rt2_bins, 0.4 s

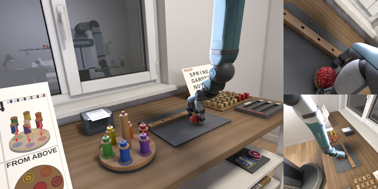R 581 -44 24, 0 0 -100, 99 -11 0, 29, tips 15 16 125, 15 75 125, 7 43 73. Base. Camera 97 427 323, 87 -42 -26, -45 -89 -9

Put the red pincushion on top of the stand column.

0 127 142 139 128 128 135 222 128 133 127 128 123 127 128 128 126 128 128 128
